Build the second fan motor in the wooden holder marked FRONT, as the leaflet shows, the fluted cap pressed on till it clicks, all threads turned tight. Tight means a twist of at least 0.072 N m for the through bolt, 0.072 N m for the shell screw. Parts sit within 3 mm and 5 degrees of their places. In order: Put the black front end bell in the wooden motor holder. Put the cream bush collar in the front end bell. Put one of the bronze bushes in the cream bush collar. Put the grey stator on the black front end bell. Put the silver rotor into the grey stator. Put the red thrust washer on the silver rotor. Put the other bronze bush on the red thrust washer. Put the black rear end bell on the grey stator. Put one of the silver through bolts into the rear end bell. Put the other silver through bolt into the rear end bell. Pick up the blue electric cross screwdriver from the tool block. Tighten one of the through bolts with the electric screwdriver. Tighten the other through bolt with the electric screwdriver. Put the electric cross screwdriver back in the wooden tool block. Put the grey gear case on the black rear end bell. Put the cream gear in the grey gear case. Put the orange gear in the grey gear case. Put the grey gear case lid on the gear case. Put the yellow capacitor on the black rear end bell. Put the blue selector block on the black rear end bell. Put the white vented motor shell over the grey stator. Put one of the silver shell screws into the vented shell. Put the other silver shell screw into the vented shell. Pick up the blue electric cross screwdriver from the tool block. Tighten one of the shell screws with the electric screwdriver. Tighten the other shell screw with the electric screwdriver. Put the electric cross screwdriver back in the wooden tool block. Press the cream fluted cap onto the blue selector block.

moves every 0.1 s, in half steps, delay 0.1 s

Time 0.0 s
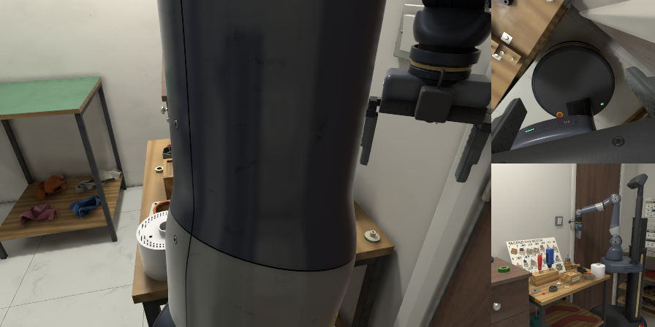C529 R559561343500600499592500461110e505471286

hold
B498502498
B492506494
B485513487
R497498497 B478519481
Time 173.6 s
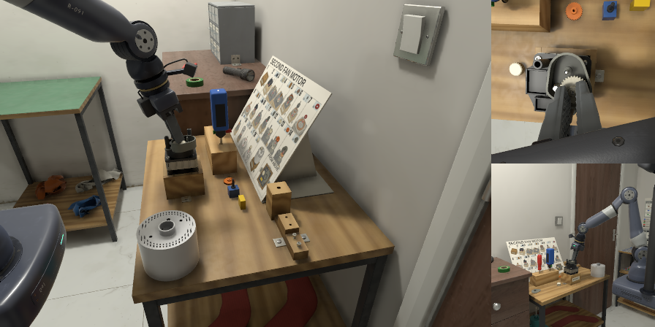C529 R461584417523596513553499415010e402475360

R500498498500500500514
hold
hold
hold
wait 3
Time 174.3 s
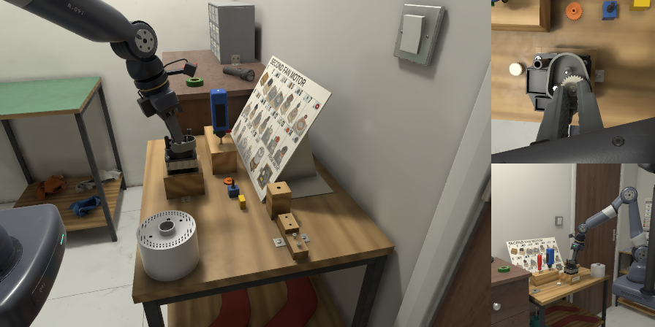C529 R461583417523596513553499415017e402475360

hold
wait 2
R500498498
R500484498
R502472500
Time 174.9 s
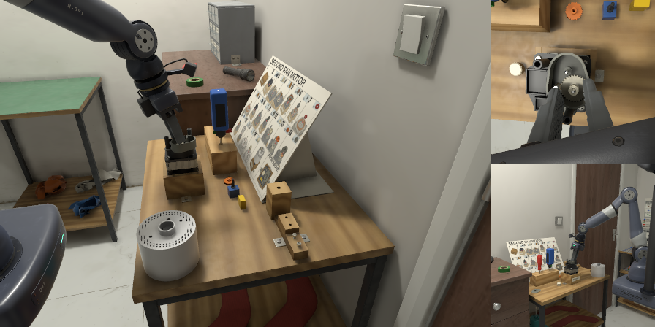C529 R461583417523596513553499415024e402475360

R515468505498494500500
R535476511495488503500
R564486520491478504500
R587496530487466507500
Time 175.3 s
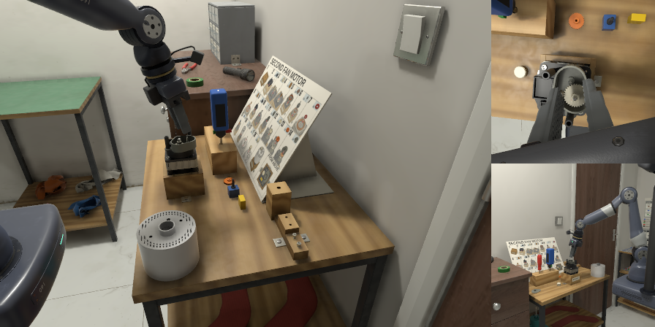C529 R465578418522597513556498417024e402475360

R589516531487460507500
R578538528487458507500
R560568519486452509500
R546596514486448511500
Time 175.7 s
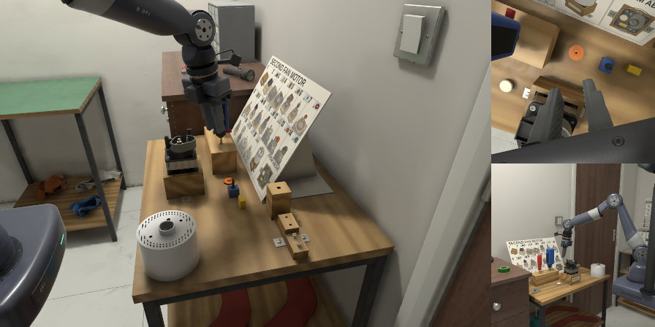C529 R485583425512599507580495440024e418484371

R528610508488452511500
R513608503492458510500
R504582499495472507500
R502552498497484503500
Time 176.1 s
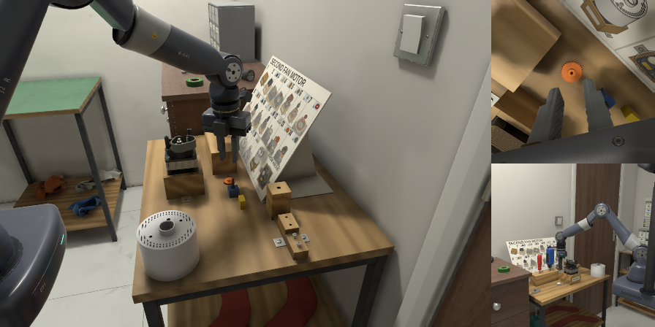C529 R490606427501600501596500471024e434498382

R500522498
hold
R497498497
hold
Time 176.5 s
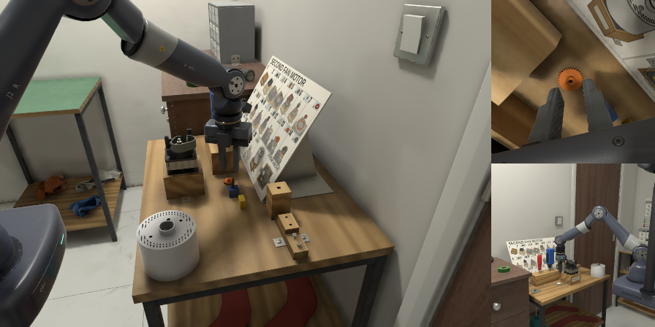C529 R490611427500600500597500475024e437502384

hold
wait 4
R496506499
R493516497
R495528497
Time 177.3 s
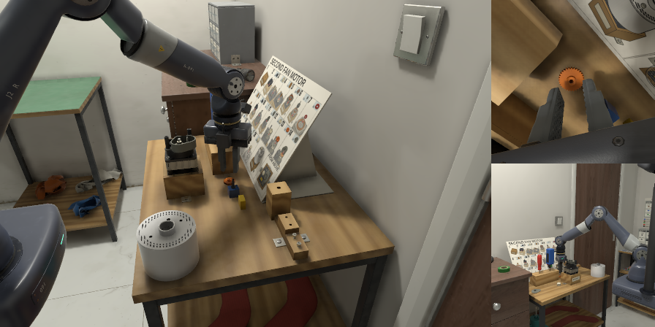C529 R490612427500600500597500475024e436502384

R498532498
R498528498
R498520498
R500508498
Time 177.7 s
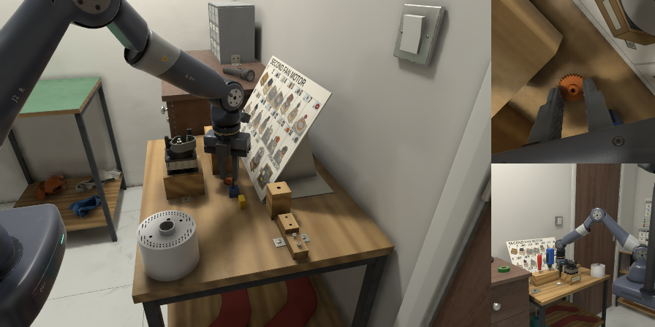C529 R489618427500600500597500475024e438505386

hold
hold
hold
R500498498500500500476
hold
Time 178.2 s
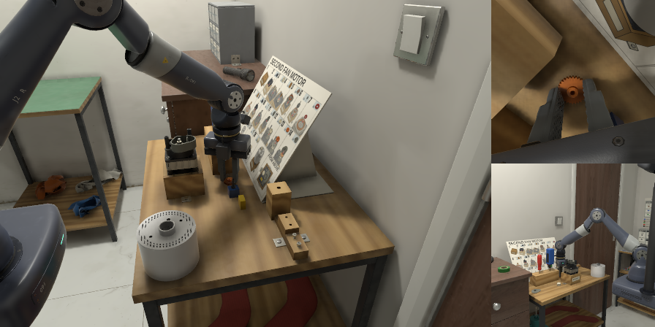C529 R489619427500600500597500475024e439506386

hold
hold
hold
hold
R498490498
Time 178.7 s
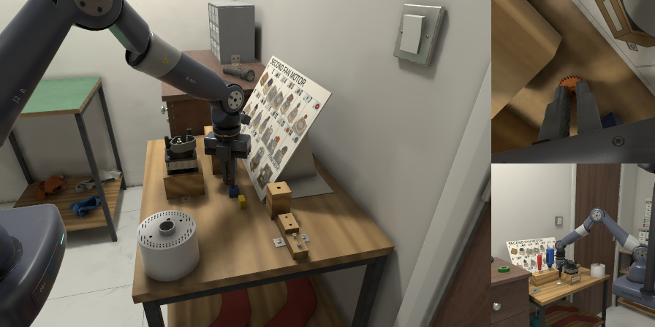C529 R489619427500600500597500475010e439506386

R498476498
R497450497502506500500
R495420497502516500500
R488396494500528500500
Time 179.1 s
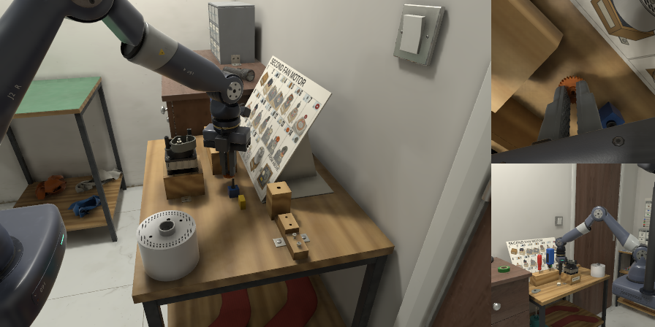C529 R489612427501600500596500472010e437503385

R480382492498540500500
R466384487498544502500
R451400482500542502500
R436418478500540500500
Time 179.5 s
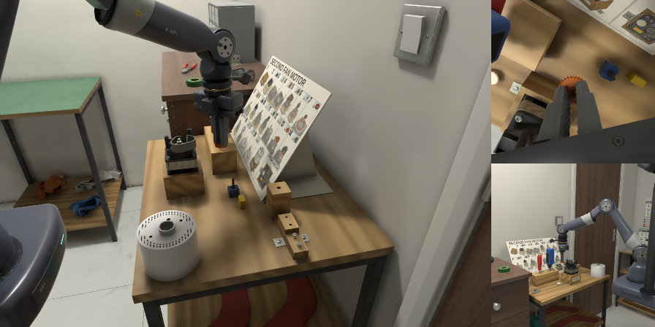C529 R484588425500600500584500446010e428492378

R425442476500534500500
R427464477500526502500
R440480481500516502500
R462498486498510500500
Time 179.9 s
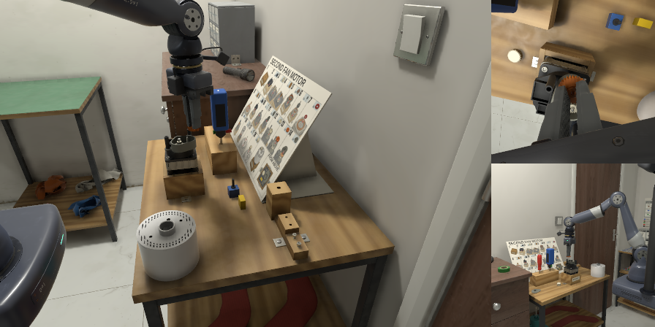C529 R469577421501600500569499428010e414481369

R482514494
R495518497
hold
hold
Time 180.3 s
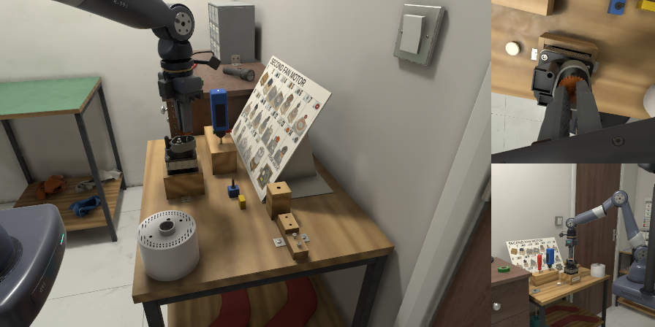C529 R465579420501600499567499426010e411480368

hold
R500502498
R502506498
R502508498
R500506498
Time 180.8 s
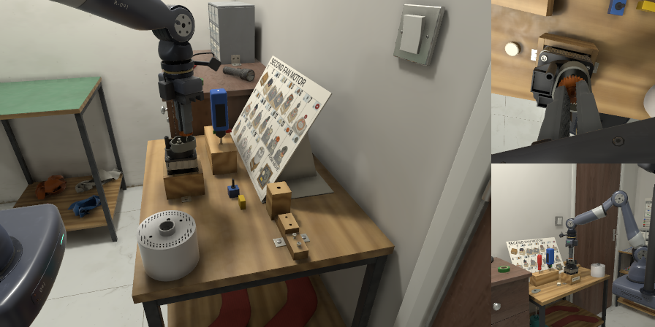C529 R466580420501600499567499426010e412480369

R500506498
R500506498
R500504498
R500504498
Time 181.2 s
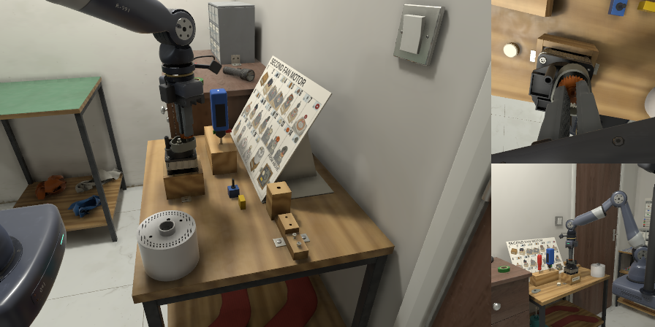C529 R466581420501600499567499426010e412481369

R500506498
R499508496
R499508496
R500506498
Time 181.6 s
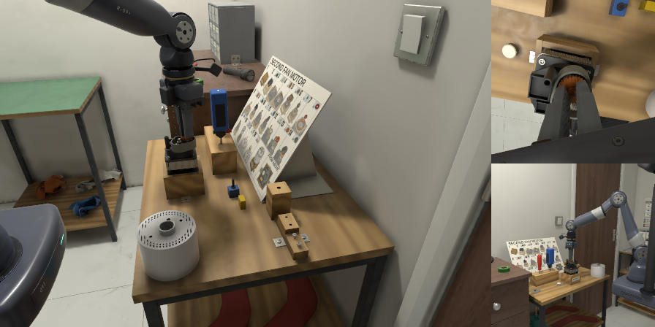C529 R466583420501600499567499426010e413481370

hold
hold
hold
R500498498500500500510
R500498498500500500506
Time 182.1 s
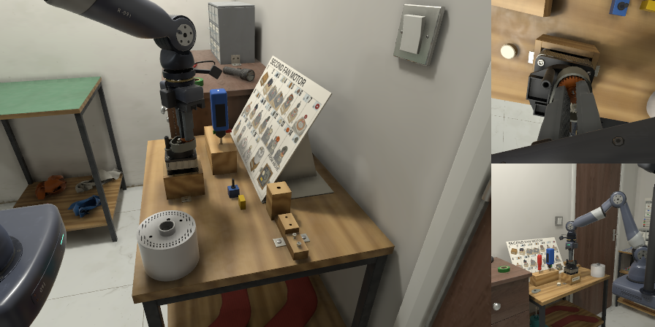C529 R466584420501600499567499426010e413481370

hold
hold
R500492498
R500476498
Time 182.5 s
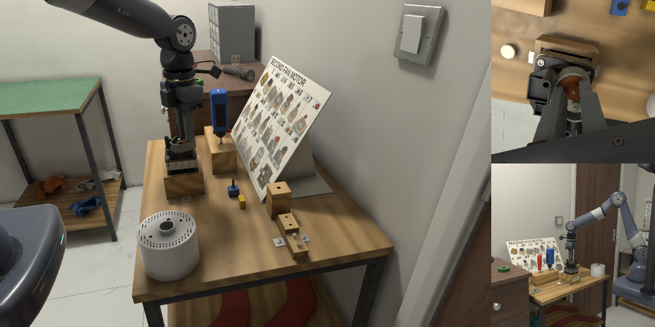C529 R466584420501600499567499426016e413481370

R498464500
R497462505500498500500
R493470524500494500500
R488486554500490500500
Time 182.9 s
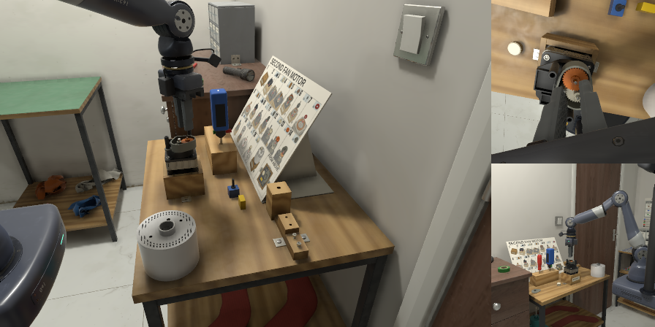C529 R465577421501600499568499427016e411480368

R482504582500484502500
R479518605500478502500
R477528616502472500500
R476536620502466500500
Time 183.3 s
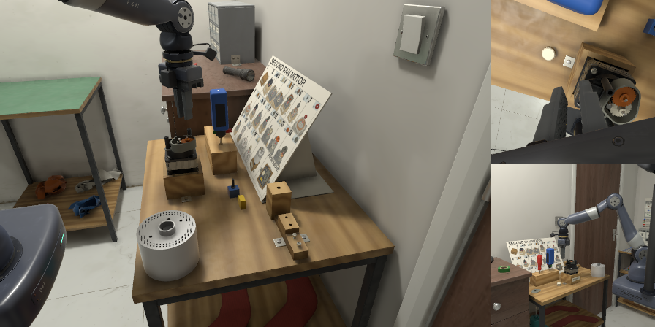C529 R462579441500600499577499436016e413484378

R476540620502464500500
R477544616502466500500
R476550612502466500500
R478560610502466502500
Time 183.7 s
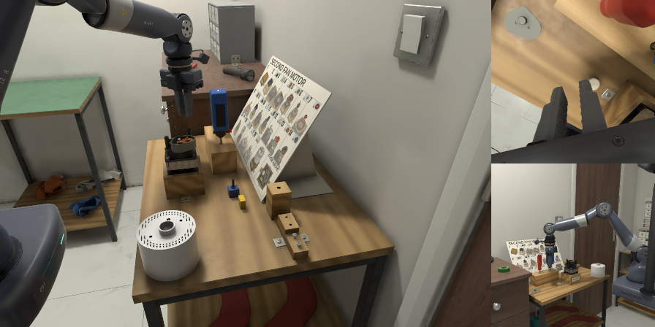C529 R457588467501600499591499458016e416498396

R481570597502470502500
R485580579502476500500
R491570551502482500500
R495554524502490500500
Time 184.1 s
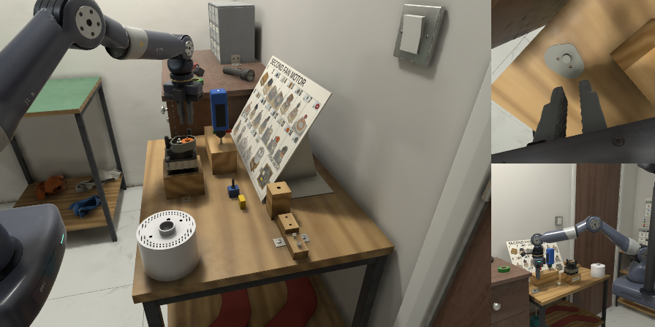C529 R453604486500600499597500478016e418518412

R497534507502494500500
R498514500
R500502498502500500500
hold
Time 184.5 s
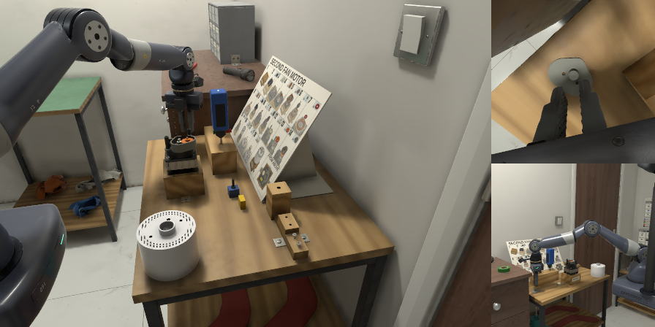C529 R453610488500600500598500482016e418524416

hold
R500506502500500500508
R503518503
R502530502
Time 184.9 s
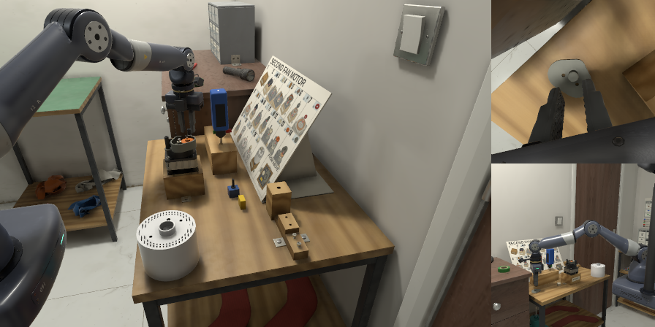C529 R453611489500600500598500481024e418524416

R502536500
R500532500
R500520498
R500508498
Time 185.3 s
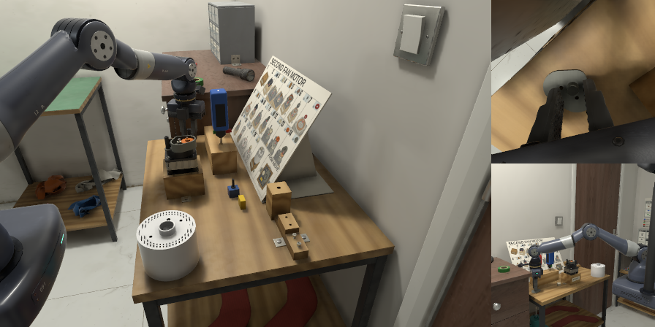C529 R454618489500600500598500481024e419529417

hold
R500498498
hold
R500498498500500500476
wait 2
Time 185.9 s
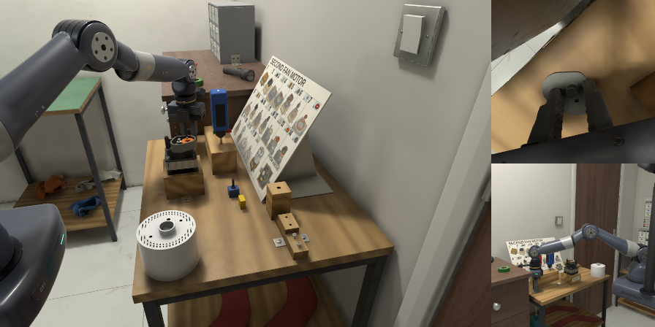C529 R454619489500600500598500481019e419529418

hold
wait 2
R498496498
R498482498
R500464498
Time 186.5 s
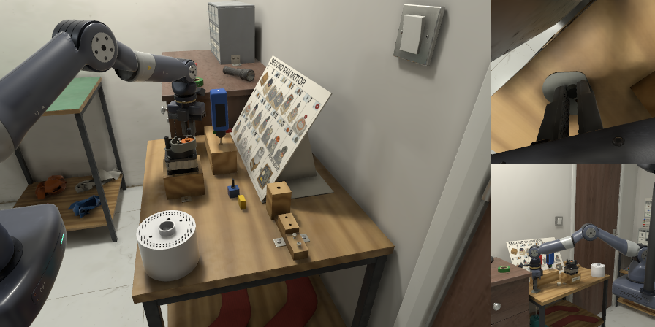C529 R454619489500600500598500481012e419530418

R499434496
R499412496500498500500
R499398494500492500500
R499398486500482500500
